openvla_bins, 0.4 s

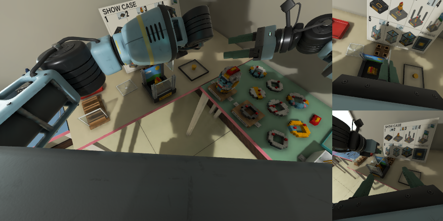R 224 -222 444, -83 -12 54, 41 -79 45, 80. L 3 -239 514, -37 -14 92, 84 -47 27, 2. Base. Head 3 60. Camera 526, 0 -50 -87

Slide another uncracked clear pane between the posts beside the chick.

128 128 128 128 128 128 185 127 132 134 126 129 127 0 128 128 128 128 128
